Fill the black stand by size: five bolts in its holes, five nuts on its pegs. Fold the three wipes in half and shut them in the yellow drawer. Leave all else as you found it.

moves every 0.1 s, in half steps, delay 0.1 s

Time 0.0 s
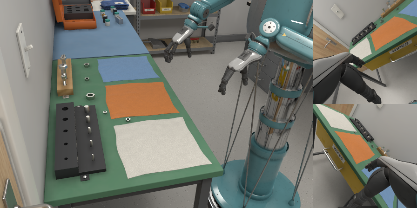C532 R531632560500600500414500448096t515488623i521606624m504606625e604564618 L574626484500600500586500552096t515512623i521394624m504394625e653587452

hold
B504500504
B515499513
B529498525
B542497536
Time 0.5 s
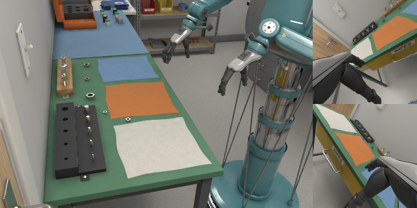C532 R524632553500600500417500445096t515488623i521606624m504606625e595563614 L570626479500600500584500555096t515512623i521394624m504394625e650587449

B552496545
B558496551
B560497552
B558498550
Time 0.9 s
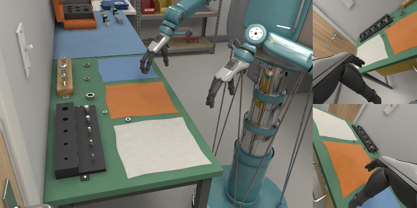C532 R498633524500600500426500433096t515488623i521606624m504606625e559564594 L554626457500600500575500567096t515512623i521394624m504394625e638587440

B552498545
B542497538
B530498527
B516499514
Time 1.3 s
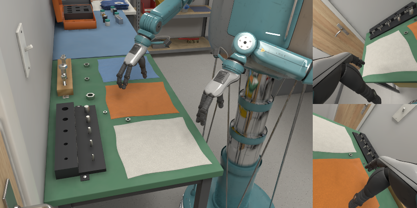C532 R481633498500600500434500425096t515488623i521606624m504606625e534564575 L545626438500600500566500575096t515512623i521394624m504394625e630587431

hold
hold
hold
hold
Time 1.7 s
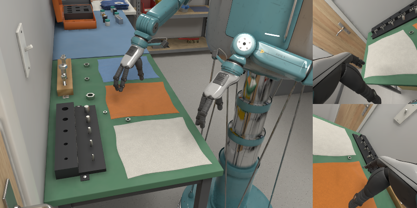C532 R481632497500600500434500425096t515488623i521606624m504606625e533563574 L545626438500600500566500575096t515512623i521394624m504394625e630587431

hold
hold
hold
hold
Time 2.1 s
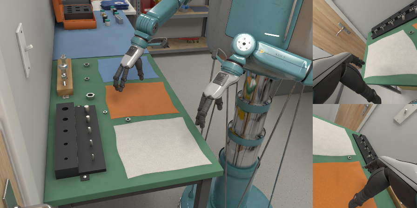C532 R481632497500600500434500425096t515488623i521606624m504606625e533564574 L545626438500600500566500575096t515512623i521394624m504394625e630587431

hold
hold
hold
hold
R489490508500506500500t500502501i500498501m500499500 L498492495499504502500
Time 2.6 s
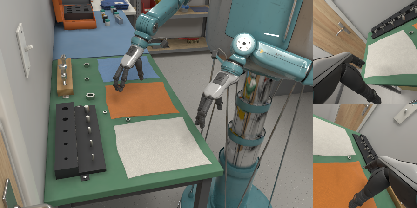C532 R480632497500600500434500425096t515488623i521606624m504606625e533564574 L545626437500600500566500575096t515512623i521394624m504394625e630587431

R478480515500512500500t500507502i500496501m500497500 L497484489498508503500
R473474519500516500500t500501500i500499500m500499500 L494478485497510505500
R469470522500518500500t500509502i500494501m500495500 L493474484496510507500
R463468525500522500500t500501500i500498500m500498500 L492472482496512507500
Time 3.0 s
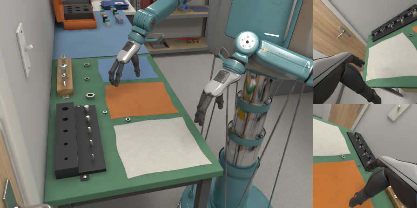C532 R475627501500600500427500432096t515493624i521602625m504604625e533563575 L543622435497600498570504571096t515512623i521394624m504394625e631586427

R460464526500522500500t500504501i500496501m500499500 L491470479496514507500
R457462528500524500500t500510501i500493501m500497500 L489468478495516509500
R455458532500526500500t500503500i500496500m500495500 L489466478495516509500
R452456533500528500500t500501499 L490464476495516509500
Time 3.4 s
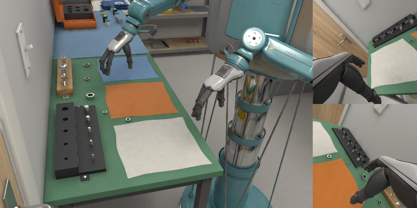C532 R465618507500600499415500448081t515500625i521594626m504599625e533562576 L541614430490599495578511561096t515512623i521394624m504394625e632585421

R452454533502528501500t500499499i500499499m500495500 L490464476494518510500
R449454533502528501500t500502499i500497499m500495500 L490462474494518510500e508486457
R449454533502528501500t500504500i500496500m500495500 L490460474497518510500e507484456
R448454535500530500500t500504500i500496500m500495500 L488460473497518510500e506482457
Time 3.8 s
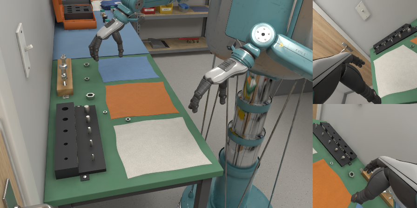C532 R456610514500600500407500464076t515501624i521592625m504594625e529562575 L539607425483598494584518552096t515512623i521394624m504394625e634582413

R447452537500530500500t500504500i500496500m500499500 L488462473494518510500e507482458
R447452537500530500500t500514500i500490500m500496500 L490462474494518510500
R448452535502530501500t500503500i500496500m500495500 L490460474494518510500
R449452533502528501500t500504500i500496500 L490460474494518510500
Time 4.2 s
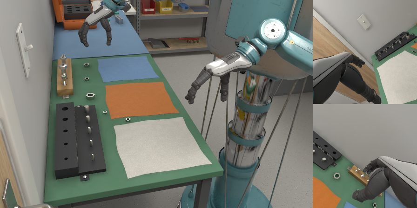C532 R444599522500600500401500487061t515510625i521584625m504588625e523561573 L536598419473596492588527538096t515512623i521394624m504394625e635578404

R452454533500528500500t500502500i500497500m500495500 L489462475495518509500
R452456533500528500500m500495500 L489464475497516510500
R453458531502526501500t500503500i500495500m500495500 L490466476497516510500
R457460528502524501500t500503500m500495500 L492468477495516509500
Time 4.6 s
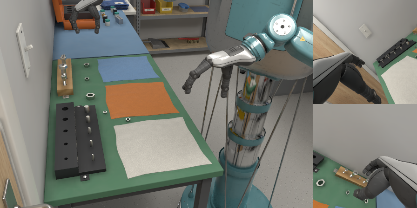C532 R434590529500600500400500507053t515513625i521580625m504582625e515559571 L533590414466594493590534526096t515512623i521394624m504394625e637574397

R459462528500524500500t500503500i500496500m500495500 L491468479495514509500
R462466527500522500500t500504500m500495500e466478495 L491472479496512507500
R466468524502520501500t500507499i500495499m500498499 L492474482496512507500
R469470522502516501500t501517497i500489498m500495499 L493478484497512505500
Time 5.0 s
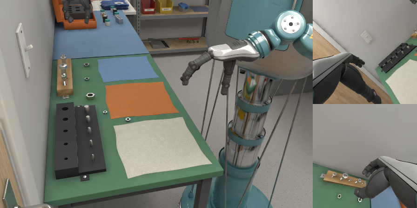C532 R426582534500600500402500522043t515519624i521575625m504577625e508555570 L531584410461592493590540516096t515512623i521394624m504394625e638569391

R474476518500514500500t500502500i500499500m500498500 L496482486499508506500
R485486510t500505499i500497500m500496500 L498488492500504504500
R495496504500504500500t499493501i500505501m500500501 L499494497
R500500500
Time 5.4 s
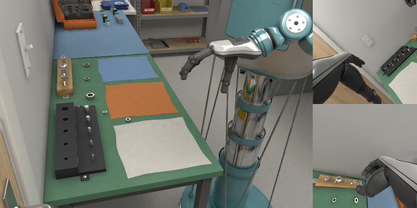C532 R424580536500600500404500527036t515522624i521573625m504575625e505554569 L531582408459591494590542514096t515512623i521394624m504394625e639567389

hold
hold
R500504500 L500506500
R500514500e501530487 L500516500e499522506
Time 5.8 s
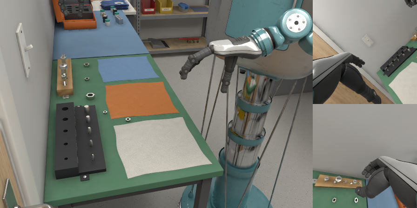C532 R423580536500600500404500527041t515519624i521575625m504575626e505554569 L531583408459591494590542514096t515512623i521394624m504394625e639567389

R500530500e501558478 L500530500e499546513
R499544497e501572473 L500544500e498564520
R498554499e505572475 L498554499e501568523
R500556500502500501500e507570476 L500556500e500564521
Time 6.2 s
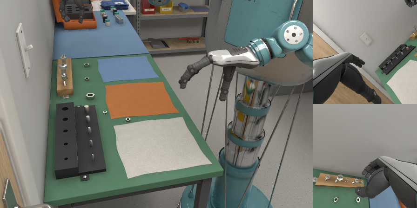C532 R423589536500600500404500527041t515519624i521575625m504575626e506567564 L531591408459591494590542514096t515512623i521394624m504394625e639578392

R502550501e504562481 L500550500e499558513
R500542500e500556484 L500542500e497554510
R500542500e500556484 L500542500e497554510
R500542500e500556484 L500542500e497554510
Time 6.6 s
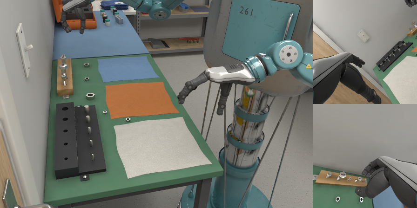C532 R424600536500600500404500527041t515519624i521575625m504575626e506580560 L531602408459591494590542514096t515512623i521394624m504394625e639590395

R500544500e501556482 L500544500e497556510
R500542500e499558481 L500542500e497556510
R500542500e498558478 L499540502e494556510
R500534500e496556479 L500532500e492554509
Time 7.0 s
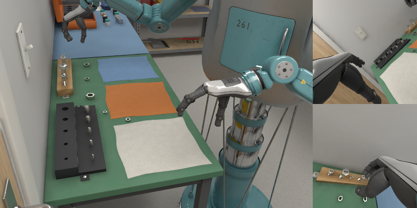C532 R423607536500600500404500527041t515519624i521575625m504575626e506592556 L531610408459591494590542514096t515512623i521394624m504394625e639602397

R500520500e494544478 L500520500e492542509
Re495522484 Le495522509
hold
hold
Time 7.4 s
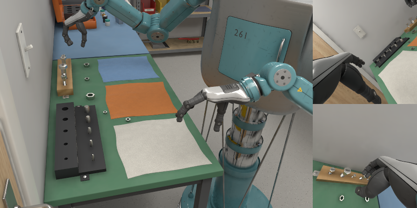C532 R423610536500600500404500527041t515519624i521575625m504575626e506598553 L531612408458591494590542514096t515512623i521394624m504394625e638607399

hold
hold
R485506506t500501500i500499500m500498499
R469510510t500505500i500498500
R458514513t501514498i500492499m500495499
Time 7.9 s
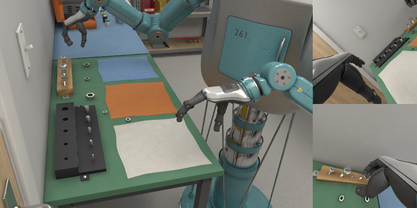C532 R421611537500600500404500527039t515520624i521574625m504574625e504597553 L531612408459591494590542514096t515512623i521394624m504394625e638607399

R454518513t500504500i500497500m500496500
R454524513t500501501i500497501m500496501
R456530512t500499500i500500501m500501500
R462534511t501511497i500492498m500497499
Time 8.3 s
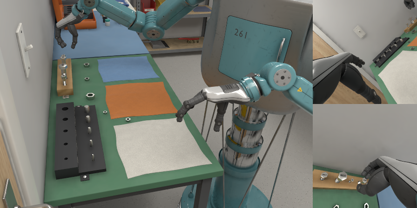C532 R411616540501600500404500527029t515526624i521570626m504570625e500594551 L531612408459591494590542514096t515512623i521394624m504394625e638607399

R471536507t500499500i500498500m499500500
R482538504t500507499i500494499m500496500
R490542501t499495502i500501501m500500501
R494544499t500501500i500499500m500499500
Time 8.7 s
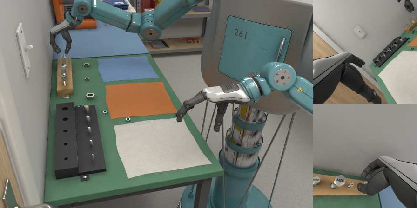C532 R407624541500600500404500527020t515531623i521564625m504568625e499594550 L531612408459591494590542514096t515512623i521394624m504394625e638607399

R497544498t500496501i500502500m500499500
R498540499i500502500m500499500
R500536500
R500522500
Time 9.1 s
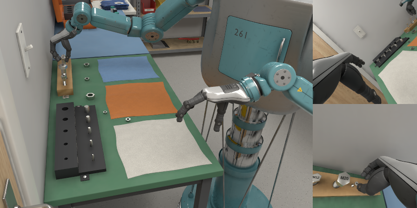C532 R406632540500600500404500527024t515528624i521567625m504567625e500597548 L531612408459591494590542514096t515512623i521394624m504394625e638607399

Rt500499500
hold
hold
R500502500
R500506500
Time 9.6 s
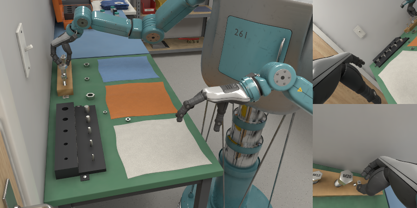C532 R406633540500600500404500527025t515527624i521567625m504567625e500597548 L531612408459591494590542514096t515512623i521394624m504394625e638607399

R500510500498500499500
R500510500
R500510500
R500512500
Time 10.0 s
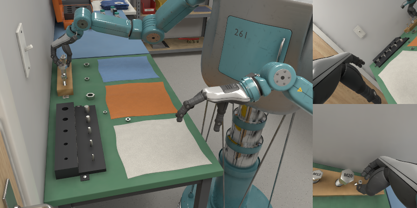C532 R406635540500600500404500527025t515527624i521567625m504567625e500597547 L531613408459591494590542514096t515512623i521394624m504394625e638607399

R500512500
R500512500
R500510500
hold
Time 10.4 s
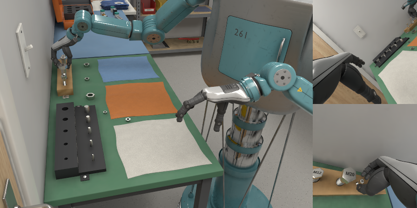C532 R406637540500600500404500527025t515527624i521567625m504567625e501598547 L531613408459591494590542514096t515512623i521394624m504394625e638607399

R500502500
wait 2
Rt500504500i500496500m500495500
hold
Rt500504500m500495500
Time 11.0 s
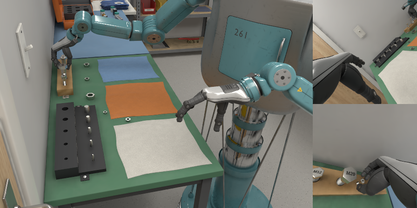C532 R406638540500600500404500527020t515529624i521564625m504564625e501598547 L531613408459591494590542514096t515512623i521394624m504394625e638607399

Rt500504500i500496500m500495500
Ri500496500m500495500
Rt500504500i500496500m500495500
Rt500504500i500496500m500495500
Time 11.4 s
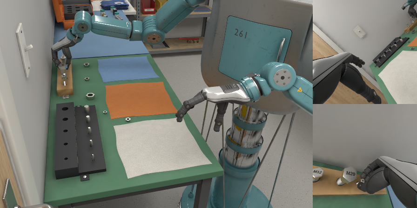C532 R406638540500600500404500527011t515533624i521560625m504558625e501598547 L531613408459591494590542514096t515512623i521394624m504394625e638607399

Rt500504500i500496500m500495500
Rt500499500i500496500m500500499
Rt500503499i500499500m500498499
Rt501511497i500496498m500497498
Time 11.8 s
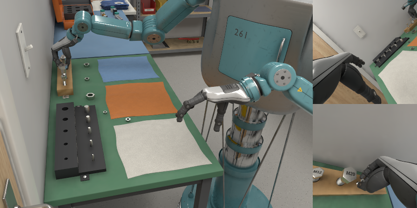C532 R406638540500600500404500527008t515533625i521557626m504556625e501598547 L531613408459591494590542514096t515512623i521394624m504394625e638607399

Rt501518494i499492497m500494498
Rt501514495i499493497m500495498
Rt500512496m501494498
Ri500493497
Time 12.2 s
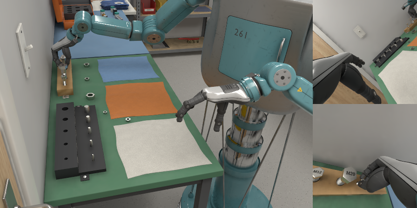C532 R406638540500600500404500527005t516537624i520557625m504556626e501598547 L531613408459591494590542514096t515512623i521394624m504394625e638607399

hold
Rm500493497
hold
R500496500
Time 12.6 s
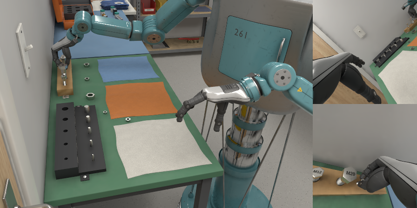C532 R406638540500600500404500527005t516536624i521556625m504556626e501598547 L531613408459591494590542514096t515512623i521394624m504394625e638607399

R500492500
R500488500
R500488500
R500486500
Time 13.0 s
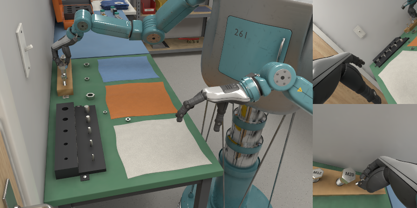C532 R406636540500600500404500527005t516536624i521556624m503556626e500597547 L531613408459591494590542514096t515512623i521394624m504394625e638607399

R500486500
R500488500
R500488500
R500488500
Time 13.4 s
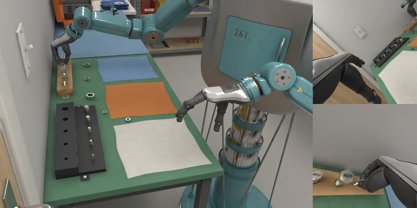C532 R406633540500600500404500527005t516536624i521556624m503556626e500597548 L531613408459591494590542514096t515512623i521394624m504394625e638607399

R500488500
R500488500
R500488500
R500488500
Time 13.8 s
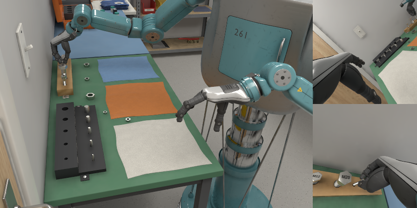C532 R406630540500600500404500527005t516536624i521556624m503556626e500596548 L531613408459591494590542514096t515512623i521394624m504394625e638607399

R500490500
R500494500
hold
hold
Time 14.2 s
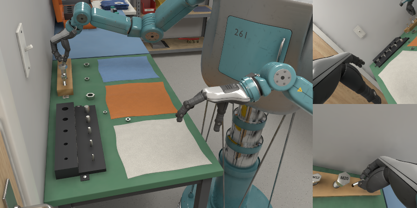C532 R406629540500600500404500527005t516536624i521556624m503556626e499596548 L531613408459591494590542514096t515512623i521394624m504394625e638607399

R502478501
R503458502
R505448503
R507452499t499511496i499495498m501493496
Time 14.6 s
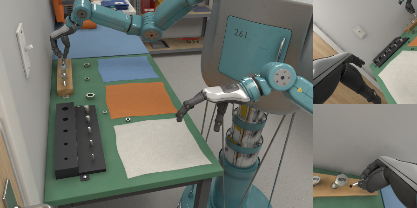C532 R407621541500600500404500527005t516536624i521556624m503556626e499595550 L531613408459591494590542514096t515512623i521394624m504394625e638607399

R511458492
R516464484
R526470466
R537474447
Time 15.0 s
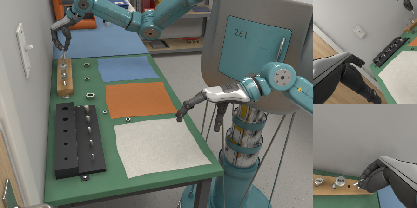C532 R410615537500600500404500527005t516536624i521556624m504556625e498594550 L531613408459591494590542514096t515512623i521394624m504394625e638607399

R544480433e509512491
R547484428t499514496i500494498
R546492427t499516495i500493498m501492497
R541498427500498500500t499517494i500491497m501492496
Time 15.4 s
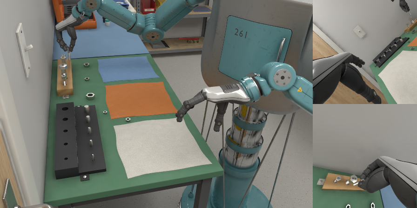C532 R420611523500600500404500527005t515536624i521556625m504556625e500597547 L531612408459591494590542514096t515512623i521394624m504394625e638607399

R535500426m501491496
R532502422
R530500418498496499500t500515495i499493498
R530502414499494497500t500516494i499492497m500490495
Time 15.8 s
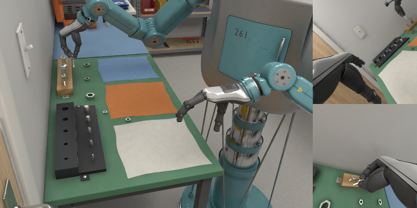C532 R427611504500600500403500525005t515536624i521555625m505556626e500600541 L531613408459591494590542514096t515512623i521394624m504394625e638607399

R527502412501494498500
R524502408500494500500
R521500406498494499500
R521500406498494499500
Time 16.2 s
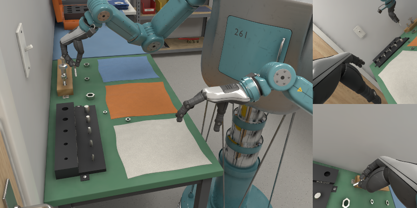C532 R432612485500600500402500521004t515536624i521555625m504556626e497601530 L531613408459591494590542514096t515512623i521394624m504394625e638607399

R519502405500492500500
R519504405500492500500e488498440
R517502404500494500500e489496439
R516502406498494499500
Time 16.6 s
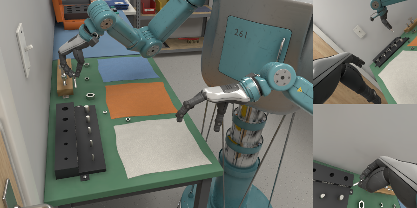C532 R436612468500600500401500517004t515536624i521555625m504556626e494601517 L531613408459591494590542514096t515512623i521394624m504394625e638607399

R515502408498494499500
R515502412499494502500
R514504414499494502500
R512508413498494499500
